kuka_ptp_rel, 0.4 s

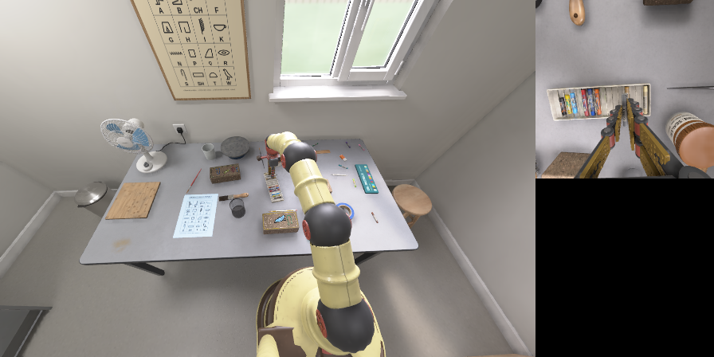R joints -9 57 21 51 0 52 90, 787 123 63, -1 -1 -100, 99 17 -1, 10. Torso joints 249. Base. Head -3 53. Camera 57 190 992, 60 -3 -80, -5 -100 0

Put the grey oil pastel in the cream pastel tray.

PTP_REL {A1 -0.50, A2 1.73, A3 -0.90, A4 -1.89, A5 0.14, A6 0.99, A7 -0.41}
GRIP(7.2)
